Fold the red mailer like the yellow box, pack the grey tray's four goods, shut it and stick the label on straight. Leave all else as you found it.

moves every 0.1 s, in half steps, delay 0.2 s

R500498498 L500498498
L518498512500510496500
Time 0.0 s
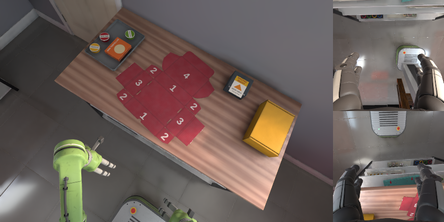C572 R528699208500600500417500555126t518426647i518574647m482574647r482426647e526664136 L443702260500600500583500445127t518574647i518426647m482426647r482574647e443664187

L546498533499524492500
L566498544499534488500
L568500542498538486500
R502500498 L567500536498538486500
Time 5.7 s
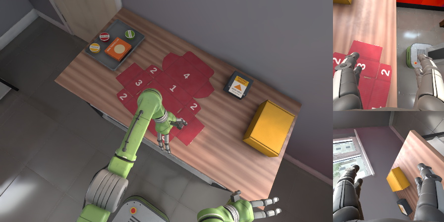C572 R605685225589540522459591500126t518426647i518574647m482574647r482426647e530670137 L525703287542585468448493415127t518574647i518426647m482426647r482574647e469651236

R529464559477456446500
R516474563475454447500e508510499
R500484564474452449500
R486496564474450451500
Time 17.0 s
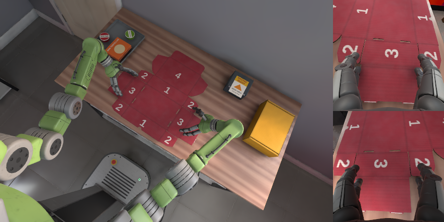C572 R550734313441574531551506586126t518426647i518574647m482575646r482426647e528677245 L463734365555574462449495414127t518574647i518426647m482424646r482574647e411685313

B477500500
Lm500509503 B461499500
R488500485m500491504 Lm500512504 B449499500
Rm500488505 Lm500514505 B443498501
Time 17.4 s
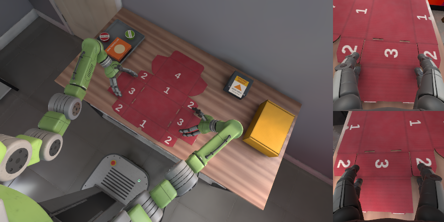C572 R548735309441574530551506586126t518426647i518574647m482581643r482426647e523677237 L460735361555574462448495415127t518574647i518426647m482421644r482574647e406685305

Rm500488505 Lm500514505 B443499501
Rm500490504 Lm500510504 B450499500
Lm500506503 B462499500
Lm500503501 B478499500
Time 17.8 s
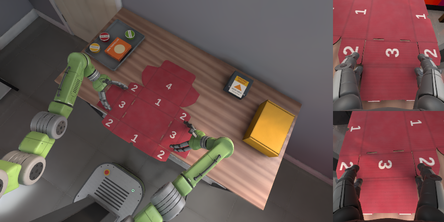C572 R534734287440574530551506586126t518426647i518574647m482572647r482426647e512677218 L447734338555574462449495414127t518574647i518426647m482431648r482574647e394685286

Rm500496501 Lm500503501
Rm500497501 Lm500503501
Lm500502501
Rm500502500 Lm500498499
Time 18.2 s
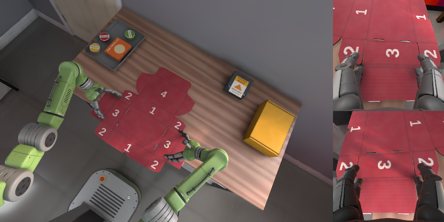C572 R530734281440574530551506586126t518426647i518574647m482569648r482426647e509677214 L443734332555574462449495414127t518574647i518426647m482432649r482574647e392685281

Rm500506499 Lm500494498
Rm500507498 Lm500492497
Rm500507497 Lm500492498
Rm500508497 Lm500492497
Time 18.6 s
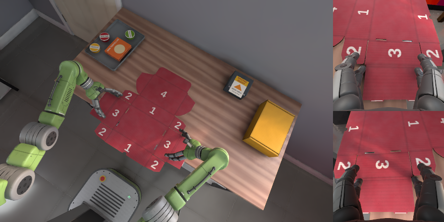C572 R531734281441575531551505586126t518426647i518574647m482568649r482426647e509677213 L443734333555575463449495414127t518574647i518426647m482433649r482574647e392685281

Rm500508497 Lm500492497
Rm500507497
R502500498500500500500m500506498 L498500502500500500500m500495498
R525500493508500503500m500505498 L482500516501500492500
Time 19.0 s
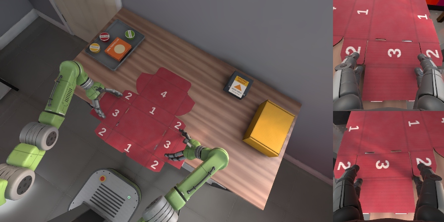C572 R531734281441574531551505586126t518426647i518574647m482573647r482426647e509677213 L443734333555574462449495414127t518574647i518426647m482426647r482574647e392685281

R549500486515500504500m500502499 L467500530502498486500
R541500487514500502500m500497501 L471502526504498487500m500502501
R515502492510500499500m500496501 L485504508507500491500m500503501
R499506494508500497500m500497501 L496506499509500495500
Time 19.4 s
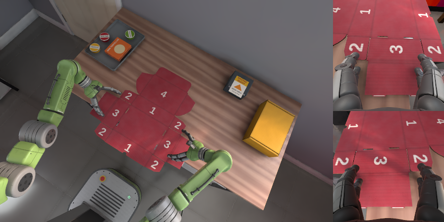C572 R537735280439571535551501586126t518426647i518574647m482578645r482426647e514677212 L440735337560571464449499414127t518574647i518426647m482423645r482574646e389685284

R496506499507500495500 L500506496509500495500
R479504511504496498500 L519506488506504497500r500498501
R463502525500492498500r500502501 L538504481502508500500
R472498534494488499500 L544496495499512506500r500497501
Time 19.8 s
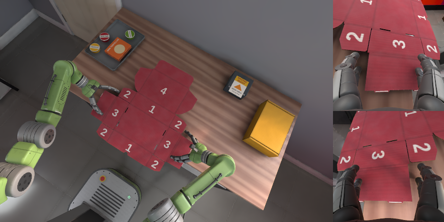C572 R538735280441570539551495586126t518426647i518574647m482574646r482425646e513679211 L439736338563570467449505414127t518574647i518426647m482426646r482576646e388687282

R494492535492486497500 L536490514497512510500r500495502
R503492540499482490500r500504502 L537490524507518507500r500494503
R509496537510480481500i500498501r500505502 L530496529520522502500r500493503
R507498523512484482500r500508503 L516500518520516498500i500502501r500491504
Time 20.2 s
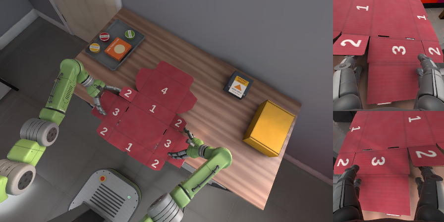C572 R534735286438573531543499590126t518426647i518575646m482574646r482422645e515674219 L447735338556573461442501418127t518574647i518425646m482426646r482578645e394682288

Rr500512505 Lr500487505
Rr500515506 Li500499500r500484506
Rr500516506 L500506502r500483506
R500506504r500518506 L504504501506502497500r500481507
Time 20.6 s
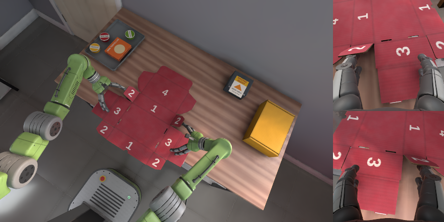C572 R535734290442576528535492593126t518426647i518573647m482574646r482418643e515673222 L449734341553576463436507424127t518574647i518427647m482426646r482582643e396680290

R494500519511492493500i500501499r500519507 L521500504513510492500i500499499r500479507
R484494536521486487500i500502499r500521507 L541494503523516489500r500478508
R465492541522488483500r500522508 L553492487525514491500r500476508
R445496531516494482500i500504499r500523508 L554496465524506495500i500497498r500477508
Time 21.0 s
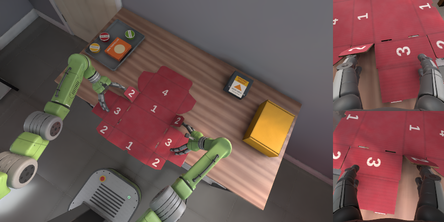C572 R535733292443577528532489594126t518426647i518571648m482574646r482420643e514673223 L452733342552577464433511427127t518574647i518428648m482426646r482581643e398680290

R422498522502508484500r500522507 L557498443517492504500i500497499r500477507
R405500518488520487500r500517506e419552480 L561500426506478515500r500482506
R409508513481526490500e430536488 L557508426499474522500r500489503e527534440
R421514514477524491500r500500501 L551514437495476525500r500501500
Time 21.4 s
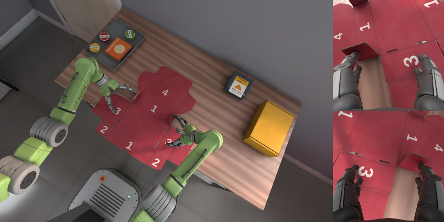C572 R524731299453583530530483594126t518426647i518576646m482574646r482435649e501681221 L463731335549583473432517429127t518574647i518425646m482426646r482565649e403686279

R441514511475520493500i500499500r500491497 L541514455493480525500r500510498
R457512509475516497500r500489496 L530512468491484523500i500502501r500513497
R476508505484510500500i500498500r500489496 L516506484494490515500i500502501r500511496
R492500499494504501500i500499500m500497501 L503500494m500502501
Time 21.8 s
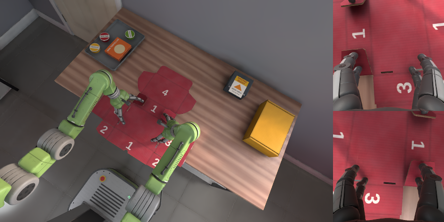C572 R510734301463590521544497590126t518426647i518575646m482576646r482435650e492681223 L472734324536590477442502418127t518574647i518424646m482425646r482565650e409687274

R512482486510504503500 L482482502503496490500m500503501
R531464474523508505500m500496502 L461464513507492477500i500501500m500504502
R557460457522508511500 L435460528501492474500
R578468446514504518500m500499501 L414470541489496479500m500501501
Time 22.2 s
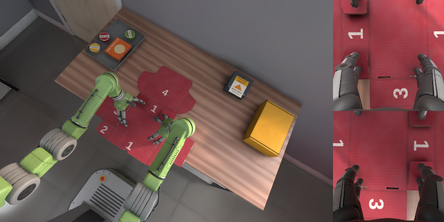C572 R510733301463590523548498588126t518426647i518574646m482575646r482427647e492682219 L471732324538590478446502416127t518574647i518425646m482425646r482573647e406689271

R582486442507500521500 L409486543484500484500m500499500
R573500439504498520500m500501499 L411498533486502486500
R554512433508498515500 L415510512492502485500
R537518427513498508500 L417518496498502484500
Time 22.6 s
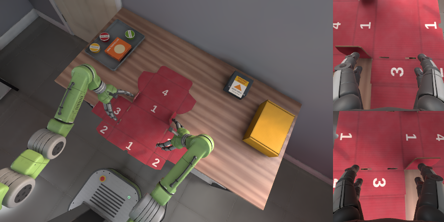C572 R524727290453582532551496586126t518426647i518574646m482573647r482427647e502679213 L455727331551582474449504414127t518574647i518426646m482426647r482574646e396687276

R525526420517498504500 L419528482504502483500
R517530421518500502500e491540447 L423530477508502483500
R510522448514500500500e492530465 L449522482507500489500
R504510479e499514488
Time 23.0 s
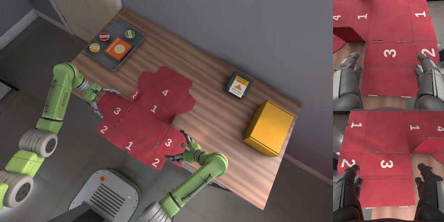C572 R532731275448575540551490586126t518426647i518574646m482574646r482427647e502685203 L438732331560575473449510415127t518574647i518426646m482426647r482574646e386692271

Re504500501
L502502502
hold
hold
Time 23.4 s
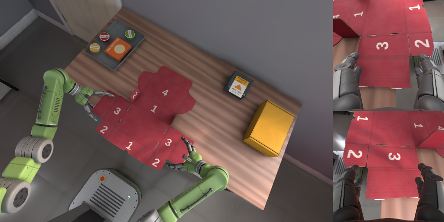C572 R533734271448574543551486585126t518426647i518574646m482574646r482426647e502687201 L434734330563574475450514415127t518574647i518426646m482426647r482574646e385694269

hold
L496498497
hold
hold
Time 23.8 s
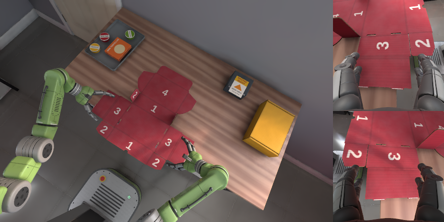C572 R533734271448574543551486585126t518426647i518574646m482574646r482426647e501687201 L434734330562574475450513415127t518574647i518426646m482426647r482574646e385694269

hold
hold
R497510490511500495500 L495510493511500493500
R494522487521500487500 L493522489523500487500
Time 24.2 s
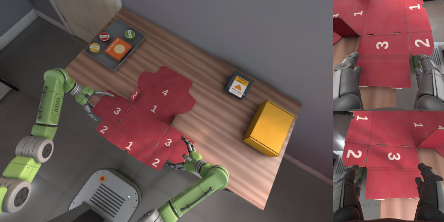C572 R533734271448574543551486585126t518426647i518574646m482574646r482426647e502687201 L434734330562574475450513415127t518574647i518426646m482426647r482574646e385694269

R494530483526500485500 L490530485526500485500
R491526489525500487500 L494526487524500485500
R472516505512500497500 L518516480509502491500
R457500525497498506500 L543500475492502501500
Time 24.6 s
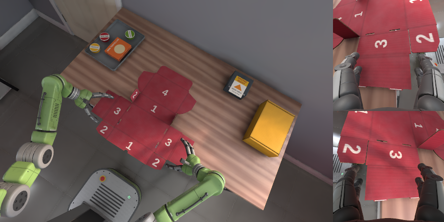C572 R532738269454571553549470582126t518426647i518574646m482574646r482426647e495695195 L433738328569571485451530418127t518574647i518426646m482426647r482574646e382701260

R465486528482498514500 L542486483477500511500
R480480521470500520500 L527480493470498516500
R486478516466504520500t503505503 L522478495466496518500t503495502
R487478512466506518500t502505502 L518478496466496520500t503494502
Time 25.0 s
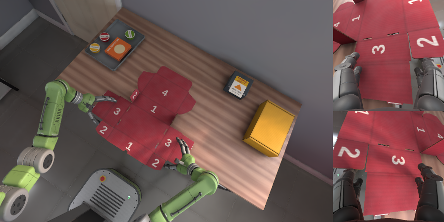C572 R527737272449571548548477585126t516421644i518574646m482574646r482426647e496691199 L438737325566572479449523417127t516579644i518426646m482425647r482574646e385698263

R481478512469504512500t502505502 L519478492472498520500t502495502
R474482515474502505500t501505502 L524482485482498518500t501496502
R472484516476500503500t501503501 L526484481486498520500
R468486516476500501500 L530486480488500520500
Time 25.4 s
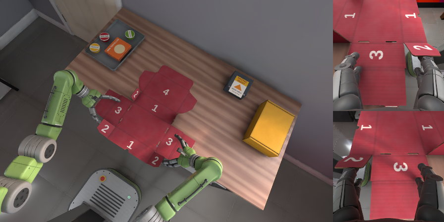C572 R523734275441574532550502586126t519427647i518574646m482574646r482426647e500683206 L442734323556574463448497415127t519573647i518426646m482426647r482574646e390690271

R456486521477500497500t500501500 L541486473493500521500
R441490525479500493500e473494525 L552490461497502523500t500501500e535492494
R431496527484498486500t500499500 L557496453505502522500
R426500523492496481500t500498499 L556502449512504519500
